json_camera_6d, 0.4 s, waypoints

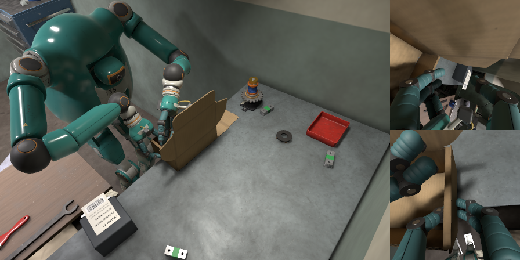R -133 85 950, 52 75 41, -67 66 -35, 7, tips 0 -15 145, 12 9 146, -12 10 146. L -101 32 849, -11 98 -17, -19 -19 -96, 49, tips 0 37 146, 12 -26 146, -12 -33 147. Base. Camera 1614, -10 -68 -72
{"right": {"position": [-0.133, 0.085, 0.950], "rotation": [0.531, 0.089, -0.842, -0.667, 0.657, -0.351], "gripper": 0.007, "thumb": [0.000, -0.015, 0.145], "index": [0.012, 0.009, 0.146], "middle": [-0.012, 0.010, 0.146]}, "left": {"position": [-0.101, 0.032, 0.849], "rotation": [0.976, 0.079, -0.203, -0.185, -0.188, -0.965], "gripper": 0.049, "thumb": [0.000, 0.037, 0.146], "index": [0.012, -0.026, 0.146], "middle": [-0.012, -0.033, 0.147]}, "base": [0.000, 0.000, 0.000]}

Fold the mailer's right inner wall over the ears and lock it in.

{"right": {"position": [-0.133, 0.085, 0.950], "rotation": [0.531, 0.090, -0.842, -0.667, 0.658, -0.351], "gripper": 0.000, "thumb": [0.000, -0.012, 0.144], "index": [0.012, 0.008, 0.146], "middle": [-0.012, 0.009, 0.145]}, "left": {"position": [-0.112, 0.056, 0.847], "rotation": [0.978, 0.073, -0.197, -0.181, -0.187, -0.965], "gripper": 0.034, "thumb": [0.000, 0.029, 0.146], "index": [0.012, -0.018, 0.146], "middle": [-0.012, -0.025, 0.147]}, "base": [0.000, 0.000, 0.000]}
